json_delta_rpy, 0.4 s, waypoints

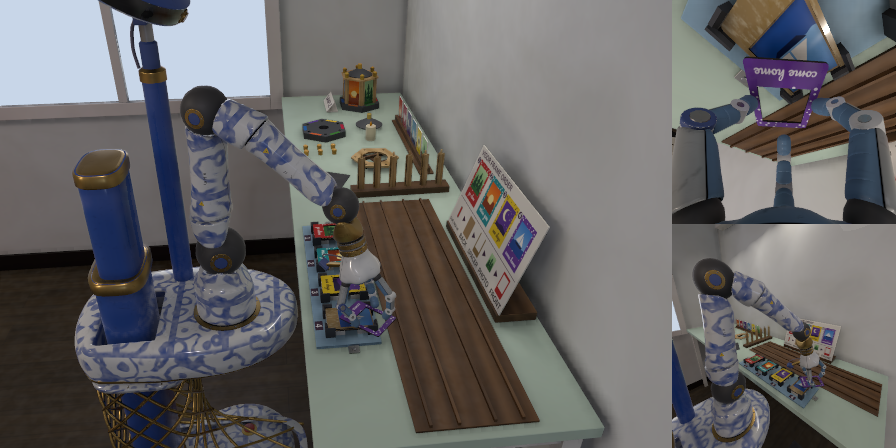R 392 -156 71, 25 -21 -95, 92 37 16, 61, tips 0 -41 147, 34 24 146, -28 16 145. Base. Camera 206 -1128 895, 9 85 -52, 99 -11 0

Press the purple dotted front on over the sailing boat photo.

{"arm": {"position": {"x": -25.4, "y": 37.9, "z": -0.7}, "rotation": {"roll": 0.0, "pitch": 0.3, "yaw": 36.5}, "grip": 0.32, "thumb": {"thumb_x": 0.0, "thumb_y": 6.6, "thumb_z": -1.0}, "index": {"index_x": -6.5, "index_y": -7.9, "index_z": -1.7}, "middle": {"middle_x": 0.3, "middle_y": -0.1, "middle_z": -0.1}}, "base": {"forward": 0.0, "left": -0.1, "turn_left": 0.0}}
